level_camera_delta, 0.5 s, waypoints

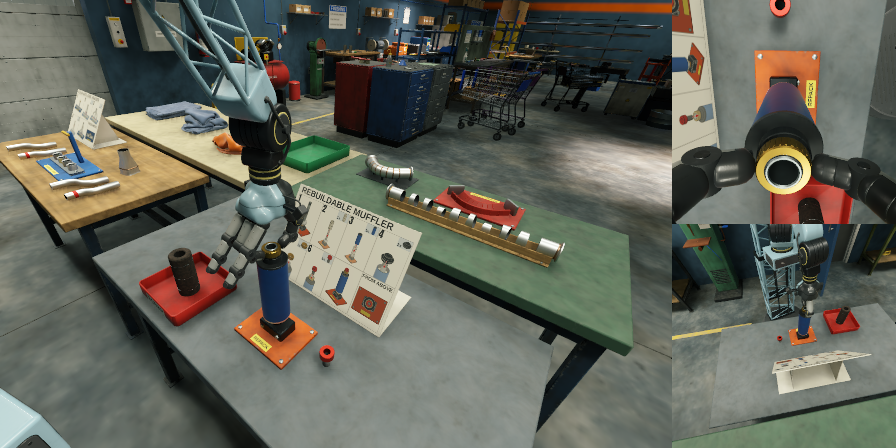R -124 432 545, 0 100 0, -65 0 -76, 41, tips 0 -34 158, 30 124 157, 0 30 160, -30 124 158. Base. Camera 702, 2 54 84, 100 -4 0

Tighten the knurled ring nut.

R500500500500501500480t500513495i500496503m500478491r500497504 B500500500
